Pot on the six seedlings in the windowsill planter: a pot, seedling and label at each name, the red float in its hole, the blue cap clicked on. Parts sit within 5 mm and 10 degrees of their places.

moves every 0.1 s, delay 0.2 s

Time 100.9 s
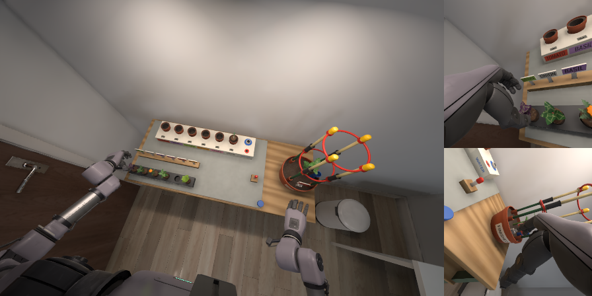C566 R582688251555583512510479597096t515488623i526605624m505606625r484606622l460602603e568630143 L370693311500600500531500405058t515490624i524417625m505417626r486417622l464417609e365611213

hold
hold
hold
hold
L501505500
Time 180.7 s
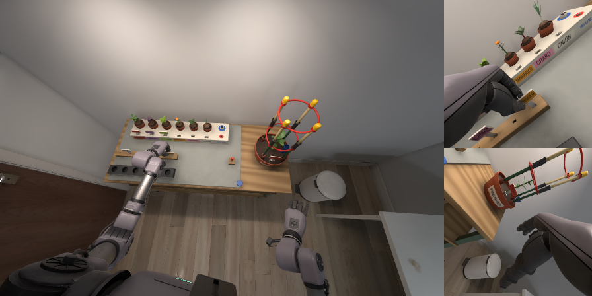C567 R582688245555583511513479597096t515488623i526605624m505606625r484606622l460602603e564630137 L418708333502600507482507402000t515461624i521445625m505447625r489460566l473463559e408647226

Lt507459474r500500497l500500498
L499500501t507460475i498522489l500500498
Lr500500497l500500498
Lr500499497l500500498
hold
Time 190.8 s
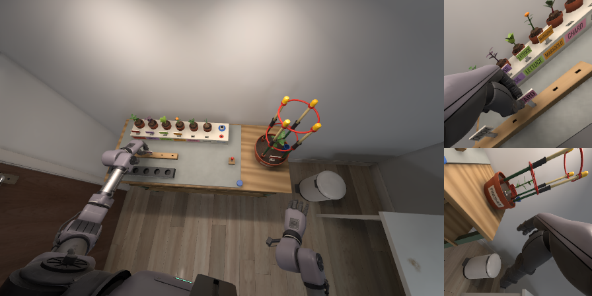C567 R582688245555583511513479597096t515488623i526605624m505606625r484606622l460602603e564630137 L384708336501600507482507402000t515459624i521447625m505448625r489460563l473462557e386635233

L500474500i498525487m500520487r500500497l500500498
L507470504500500499500
L520474509500501498500r500499497l500499498
L536481515501501496500
L546487519501501495500
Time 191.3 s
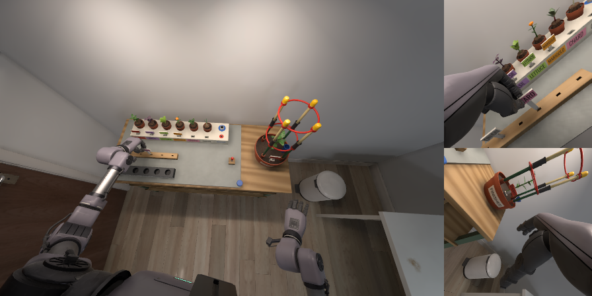C567 R582688245555583511513479597096t515488623i526605624m505606625r484606622l460602603e564630137 L386697337502600507482507402000t515459623i521447625m505448625r489460558l473462554e381631231

L548492520501501495500r500499499l500499498
L550492521501501496500
L551492521501501495500
L550493521501501495500
L549493521501501495500
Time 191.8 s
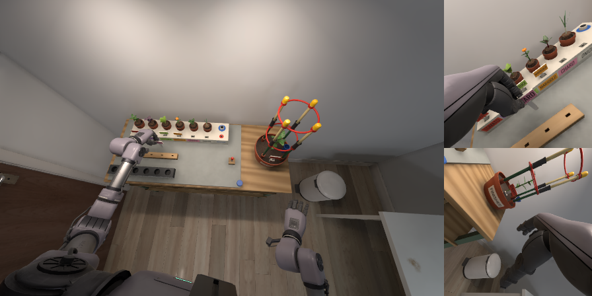C567 R582688245555583511513479597096t515488623i526605624m505606625r484606622l460602603e564630137 L410691346509599508481510402000t515459623i521447625m505448625r488458556l472460551e398641238

L549493521501501496500
L550493521501501496500
L550496521501501495500
L544501518501501495500
L537508515
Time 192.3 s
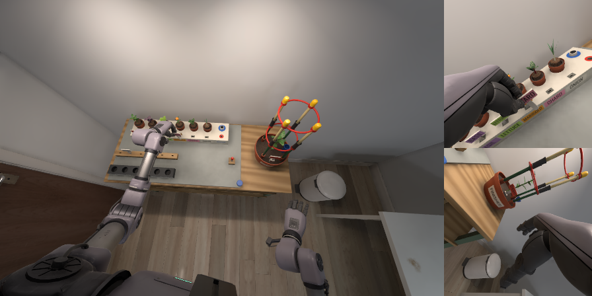C567 R582688245555583511513479597096t515488623i526605624m505606625r484606622l460602603e564630137 L436688357518598510480513403000t515459623i521447625m505448625r488458556l472460551e419646249

L524511510500500498500
L514512506
L505509502
hold
hold
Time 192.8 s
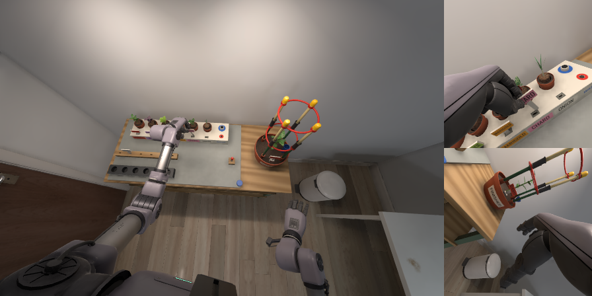C567 R583687247555583511513479597096t515488623i526605624m505606625r484606622l460602603e566630139 L450691363522597510481514403000t515459623i521447625m505448625r488458556l472460551e431645254

hold
L500500500500499502500
L500499500500498504500
L501499500500498506500
L502499500500497508500
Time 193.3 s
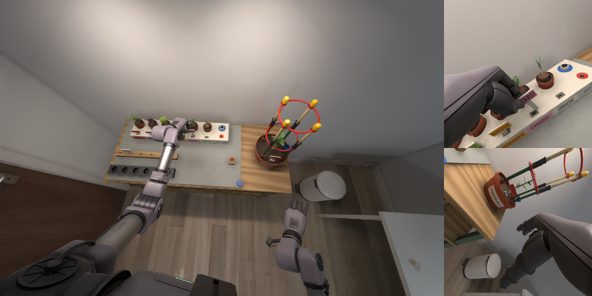C567 R582688245555583511513479597096t515488623i526605624m505606625r484606622l460602603e564630137 L450693362521597510481514403000t515459623i521447625m505448625r488458556l472460551e431646253

L502499500500497509500t508461476i498525486r500499500l500499500
L502498500500497509500
L501499500500497508500
L501499500500498506500
hold
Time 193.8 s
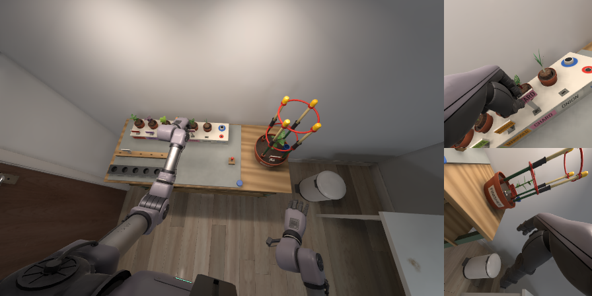C567 R583687247555583511513479597096t515488623i526605624m505606625r484606622l460602603e566630139 L450691363506599511485512402000t516459624i521447625m505448625r488457556l472459551e439646254

hold
hold
hold
L499503500500501500500
L498506501500502500500
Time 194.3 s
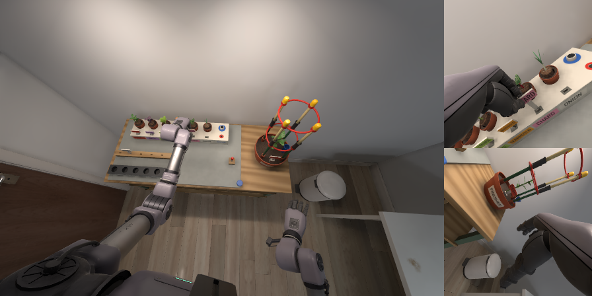C567 R582688245555583511513479597096t515488623i526605624m505606625r484606622l460602603e564630137 L450692362502599511485511402000t516459624i521447625m505448625r488457556l472459551e439646253

L499508501
L500507501
hold
hold
hold
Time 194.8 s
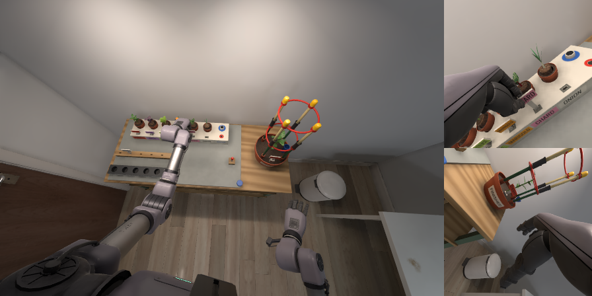C567 R582688245555583511513479597096t515488623i526605624m505606625r484606622l460602603e564630137 L450695363503599511483511402000t516459624i521447625m505448625r488457556l472459551e439646253

L500508500
L500517499
L500520499
L500517500t505469484i498520490m500515491
L500511501t501489496i499507497m500505497
Lt500501500i500499500m500499500
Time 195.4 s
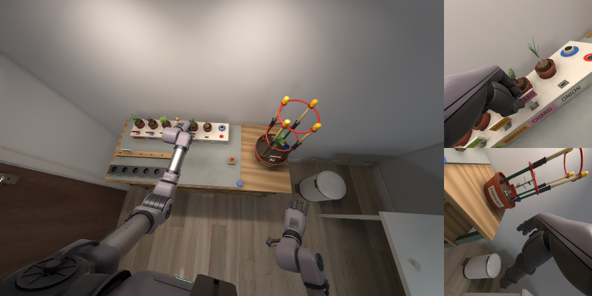C567 R582688245555583511513479597096t515488623i526605624m505606625r484606622l460602603e564630137 L450701362503599511483511402000t516459624i521447625m505448625r488457556l472459551e439646254

L500501500
Li500499500
Lt500500499m500499500
Lt500502500i500498500m500497500
Lt500506500i501493500m500492500r500501503l500501502
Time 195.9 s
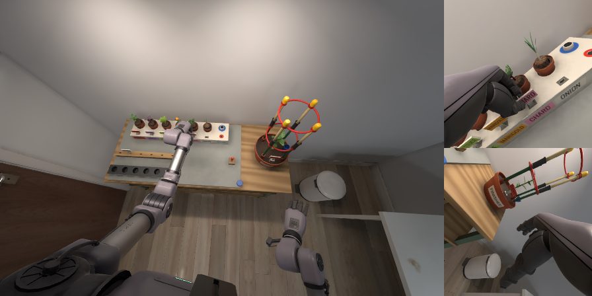C567 R582688245555583511513479597096t515488623i526605624m505606625r484606622l460602603e564630137 L450703363503599511483511402002t515462624i521444626m505446625r488457556l472459551e439646254

Lt500506501r500501505l501502505
Lt500504500i500496500m500496500r500501505l501503506
Lt500501500r500501505l500502505
Lr500501505l500501504
L500498500r500501504
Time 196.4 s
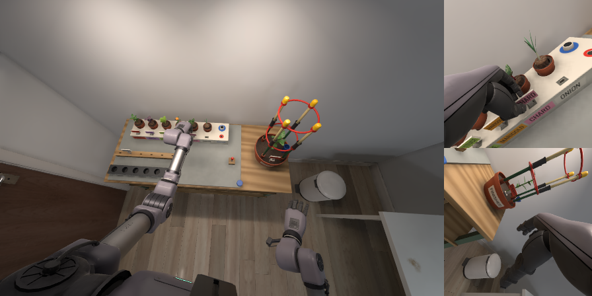C567 R582688245555583511513479597096t515488623i526605624m505606625r484606622l460602603e564630137 L450703363503599511483511402014t515468624i522438626m505439625r488458561l473462556e439646254

L500492500
L500484500
L500471500
L497462499
L485463497
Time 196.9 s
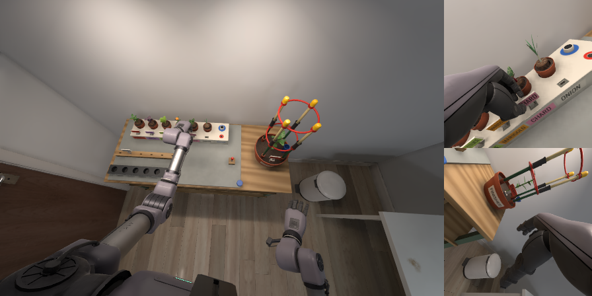C567 R582688245555583511513479597096t515488623i526605624m505606625r484606622l460602603e564630137 L450698362503599511483511402014t515468624i522438626m505439625r489460566l473463559e439646253

L470472493
L455487488
L447498486499500500500
L443506485
L443508486499500500500
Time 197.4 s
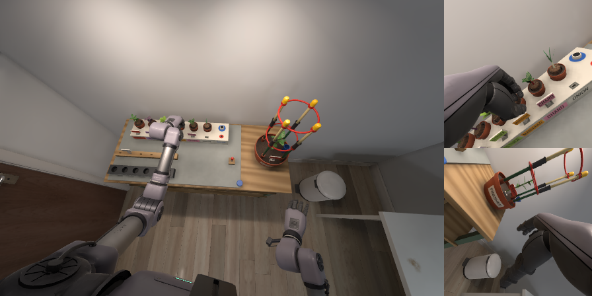C567 R582688245555583511513479597096t515488623i526605624m505606625r484606622l460602603e564630137 L436685359502599511483511402014t515468624i522438626m505439625r489460566l473463559e423646249

L443509486
L443508486
L443508485499500500500
L443509485
L443509486
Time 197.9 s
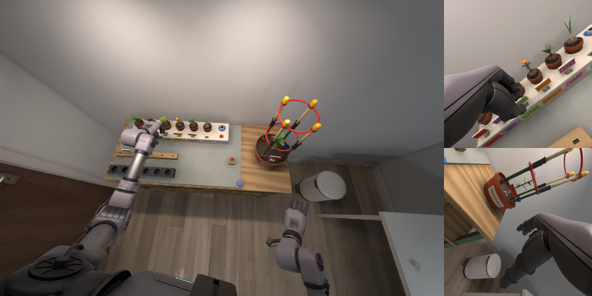C567 R582688245555583511513479597096t515488623i526605624m505606625r484606622l460602603e564630137 L407689352502599510483510402014t515468624i522438626m505439625r489460566l473463559e396639242

L444509486
L444509486499500501500
L444508485
L444508486
L445509486499500500500
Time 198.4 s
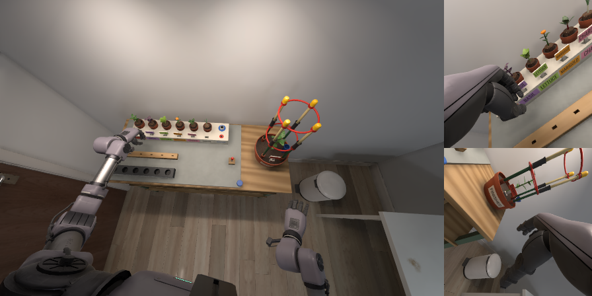C567 R582688245555583511513479597096t515488623i526605624m505606625r484606622l460602603e564630137 L378694345502600508483508402014t515468624i522438626m505439625r489460566l473463559e378627239

L449510487
L457511489
L472512493
L485511497
L495507499
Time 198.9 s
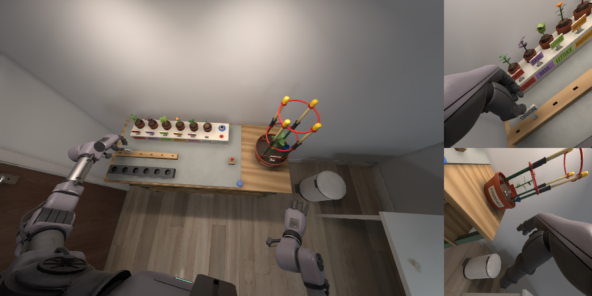C567 R582688245555583511513479597096t515488623i526605624m505606625r484606622l460602603e564630137 L352699339502600508483508402014t515468624i522438626m505439625r489460566l473463559e373620243

hold
hold
hold
L501503499
L500507499t500499500i500503500m500501500
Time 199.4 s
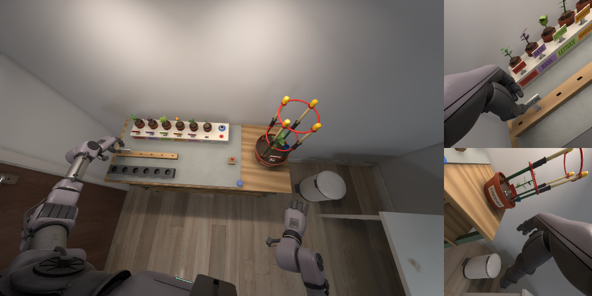C567 R582688245555583511513479597096t515488623i526605624m505606625r484606622l460602603e564630137 L350701339502600507483508402014t515468624i522438626m505439625r489460566l473463559e374620245

L500515499t500496500i499506500m500505500
L500520500
L501516500t500496500i499507499m500505500
Lt500496500i499506499m500505500
Lm500505500
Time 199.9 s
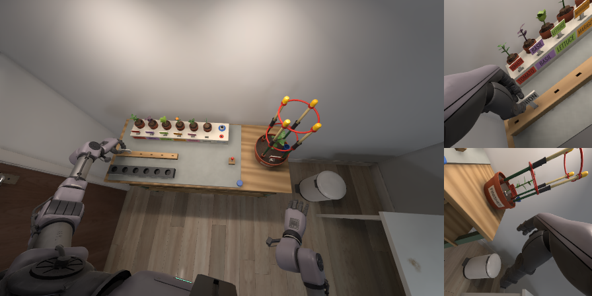C567 R582688245555583511513479597096t515488623i526605624m505606625r484606622l460602603e564630137 L350707338502600507483508402006t515465624i521444626m505443625r489460566l473463559e379623250

Lt499500500i500501500m500503500
Lt501484494i499508497m500506496r500500499l500500499
Lt504468484i499516492m500513491r500500497l500500498
L500499500t507458475i498522488m500518488l500500497
L499494500t507460476r500500497
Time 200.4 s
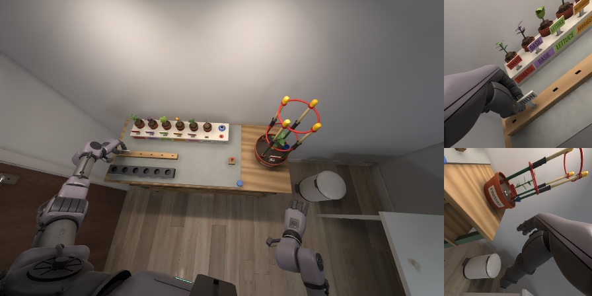C567 R582688245555583511513479597096t515488623i526605624m505606625r484606622l460602603e564630137 L350708338502600507483508402000t515462624i521447625m505448625r489460565l473463559e379623250

L499488500i498523488m500518489r500500497l500500498
L500477500l500500498
L505470501r500500497l500500498
L520471504
L537479507500500500500r500499497l500499498
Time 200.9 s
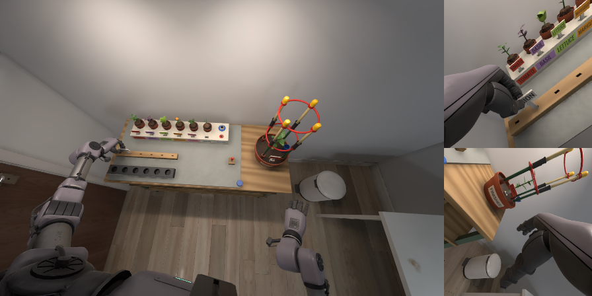C567 R582688245555583511513479597096t515488623i526605624m505606625r484606622l460602603e564630137 L350701338501600507483508402000t515460623i521447625m505448624r489459560l473463555e373620243

L551487509
L556492511
L557494512i498524487r500499498l500499498
L559494512501500499500
L558495511
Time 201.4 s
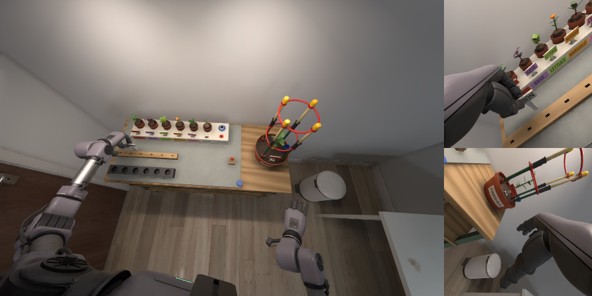C567 R582688245555583510513479597096t515488623i526605624m505606625r484606622l460602603e564630137 L372693342501600507483507402000t515460623i521447625m505448624r488459557l473462553e376625237

L558495511501500500500
L558495512501500500500r500499500l500499499
L557495512
L558495512
L558494512501500500500
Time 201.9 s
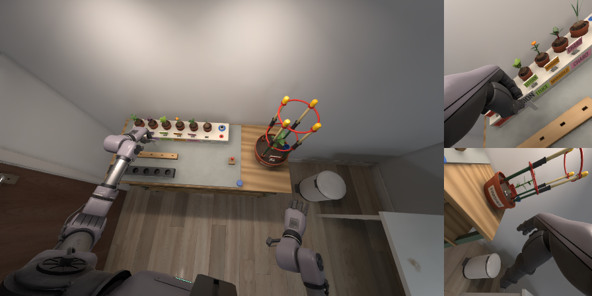C567 R583687247555583511513479597096t515488623i526605624m505606625r484606622l460602603e566630139 L402689348501600509484509402000t515460623i521447625m505448624r488457556l472460551e396639240

L557494511
L558495511
L558495512
L557495512501500499500
L557494511
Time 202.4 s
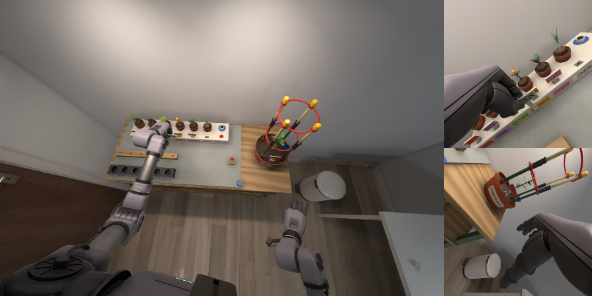C567 R582688245555583510513479597096t515488623i526605624m505606625r484606622l460602603e564630137 L431687353502600510483510402000t515460623i521447625m505448624r488457556l472460550e423648245

L557495511
L558496511
L555500511
L544509508501500500500
L533517506
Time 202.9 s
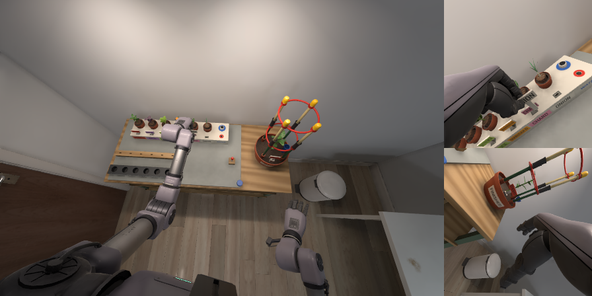C567 R582688245555583511513479597096t515488623i526605624m505606625r484606622l460602603e564630137 L461684359502599510483511402000t515460623i521447625m505448624r488457556l472460550e449646251

L519519503
L506514501
L499508500
hold
hold
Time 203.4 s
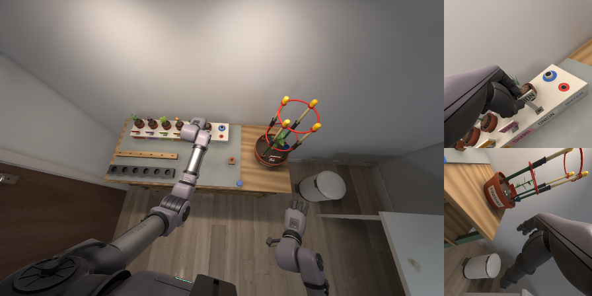C567 R583687247555583511513479597096t515488623i526605624m505606625r484606622l460602603e566630139 L473691362502599511484511402000t515460623i521447625m505448624r488457556l472460550e457644253

hold
L501502500499498500500
L502505501499496500500
L502507501
L500507500
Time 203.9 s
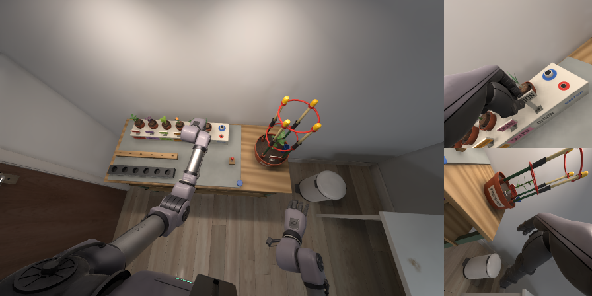C567 R582688245555583511513479597096t515488623i526605624m505606625r484606622l460602603e564630137 L473693361502599510486511402000t515460623i521447625m505448624r488457556l472460550e456644252

L499505500t508462477i498525487m500517490
hold
hold
hold
L500508500
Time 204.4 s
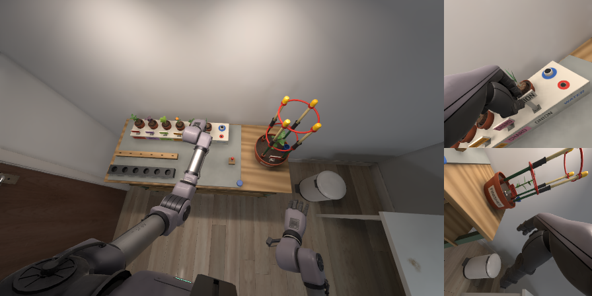C567 R582688245555583511513479597096t515488623i526605624m505606625r484606622l460602603e564630137 L473695361502599511487511401000t515460623i521448625m505448624r488457556l472460550e456644252

L500516500
L500519499
L500516500t505470484i498519490m500513492
L500511500t502489496i499507497m500505498
L500505500t500501500i500499500m500499500
L500501500
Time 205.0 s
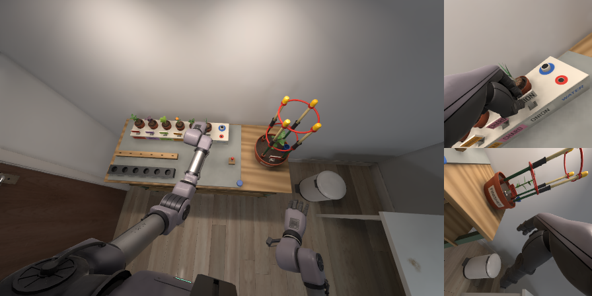C567 R582688245555583511513479597096t515488623i526605624m505606625r484606622l460602603e564630137 L473702361502599510487511401000t515460623i521447625m505448624r488457556l472460550e456644253

Li500499500
Lt500500499m500499500
Lt500502500i500497500m500497500
Lt500506500i501492499m500493500r500501503l500501503
Lm500493500r500503506l500501504
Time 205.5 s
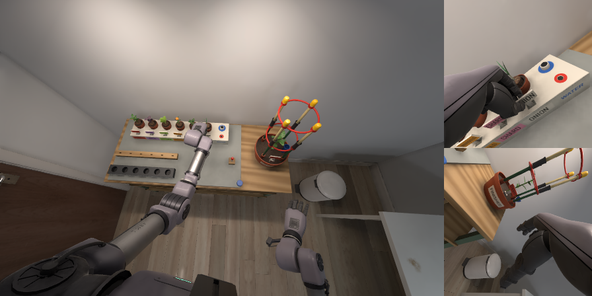C567 R582688245555583511513479597096t515488623i526605624m505606625r484606622l460602603e564630137 L473703361502599511487511401002t515463623i521445626m505446625r488457556l472460550e456644253

Lt500503501i500496500r500503507l500501505
Lr500502506l500501505
Lr500500504l500501504
Lr500500503l500501503
Ll500501502
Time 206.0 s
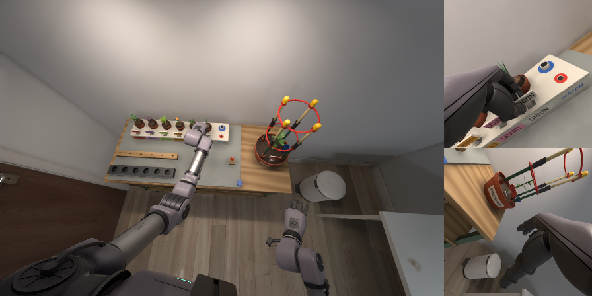C567 R582688245555583511513479597096t515488623i526605624m505606625r484606622l460602603e564630137 L473703361502599511487511401015t515468624i522438625m505438625r489460564l473462557e456644253

hold
L500499500l500500501
L500497500
L500492500
L500484500
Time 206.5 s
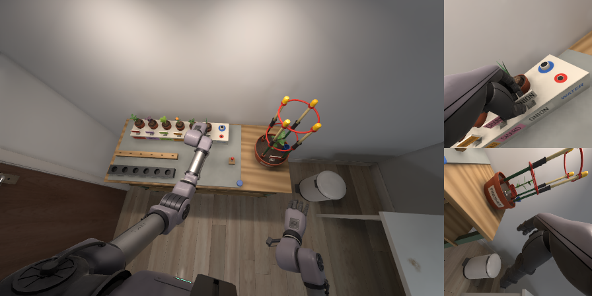C567 R582688245555583511513479597096t515488623i526605624m505606625r484606622l460602603e564630137 L473703361502599511487511401014t515468625i522439625m505438625r489460566l473463559e456644253

L500473500
L499464500
L497458499
L489460497499500501500t500503500i500497500m500497501
L474471491498501501500t500506500i501494500m500494501
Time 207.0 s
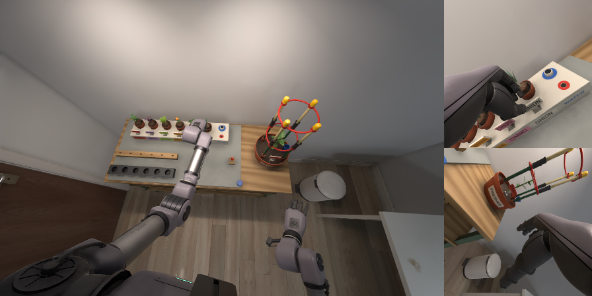C567 R582688245555583510513479597096t515488623i526605624m505606625r484606622l460602603e564630137 L473690361502599511487511401014t515468625i522439625m505438625r489460566l473462560e457644252

L460484486498502501500
L453499480498502500500m500497500
L453509476498502500500
L456516473497503500500
L459519471497503501500
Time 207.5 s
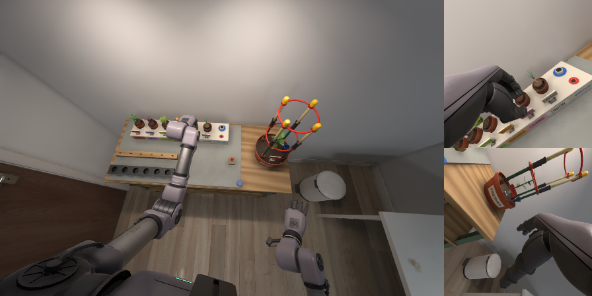C567 R582688245555583511513479597096t515488623i526605624m505606625r484606622l460602603e564630137 L456681354501600508485508402026t515474624i522433625m505433626r489460566l473462560e441649246

L460521468498502501500
L464521464498502500500
L467521460498502500500
L470520459498502501500
L473521457497503501500
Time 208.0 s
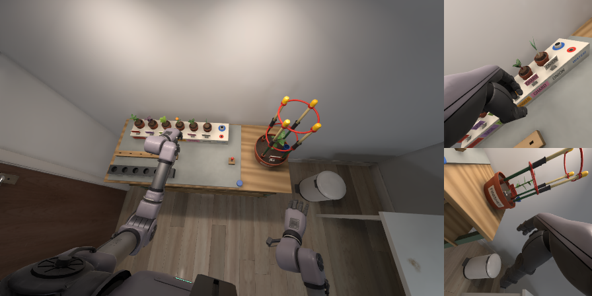C567 R583687247555583511513479597096t515488623i526605624m505606625r484606622l460602603e566630139 L436690339501600504481504402026t515474624i522433625m505433626r489460566l473462560e420650231

L478519457
L483516461498502500500
L487514466
L492509478499501500500
L495505486
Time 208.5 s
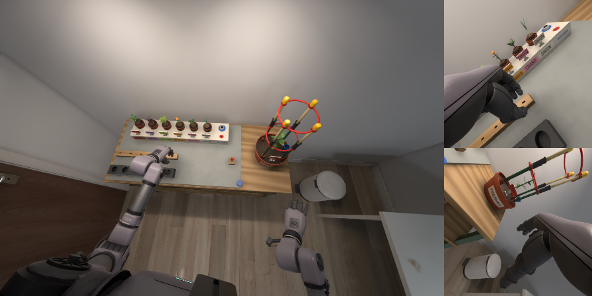C567 R582688245555583510513479597096t515488623i526605624m505606625r484606622l460602603e564630137 L423700317500600501476501403026t515474624i522433625m505433626r489460566l473462560e403646212

hold
L500501498
hold
hold
hold
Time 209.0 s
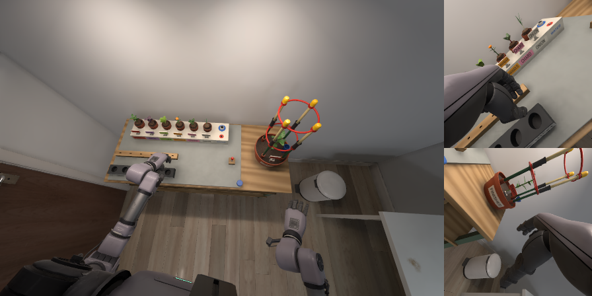C567 R582688245555583511513479597096t515488623i526605624m505606625r484606622l460602603e564630137 L422702312500600500476500403026t515474624i522433625m505433626r489460566l473462560e401644209

hold
B502495494
B506484482
B511469467
B514456453
B517445443
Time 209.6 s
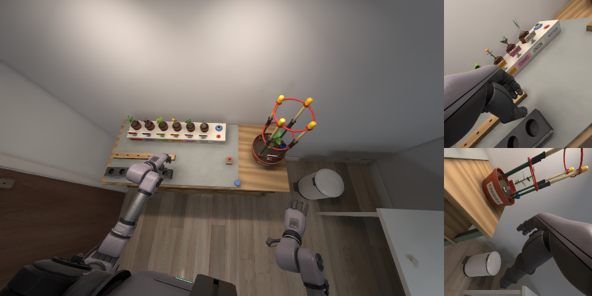C566 R585688245555583509516479596096t515488623i526605624m505606625r484606622l460602603e565630138 L426702315500600500473500404026t515474624i522433625m505433626r489460566l473462560e404645213

B518440437
B519438435
B517441437
B515449446
B512460456
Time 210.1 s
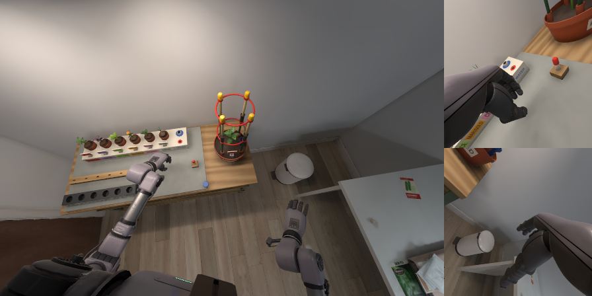C566 R590687244556583509516479596096t515488623i526605624m505606625r484606622l460602603e569630136 L432701315500600500473500404026t515474624i522433625m505433626r489460566l473462560e408644212

B509473470
B505486485
hold
hold
hold
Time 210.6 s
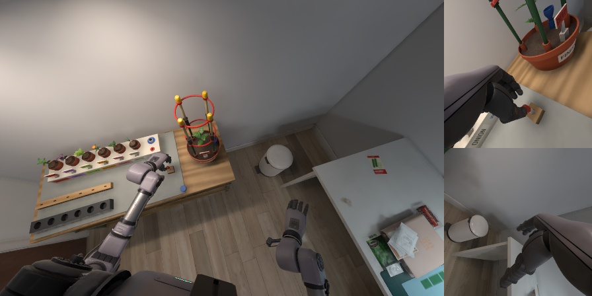C566 R583687248555583512511479597096t515488623i526605624m505606625r484606622l460602603e568629139 L422701311499600500478500402026t515474624i522433625m505433626r489460566l473462560e403644208

hold
hold
hold
L500504499
L500509499
L500515499
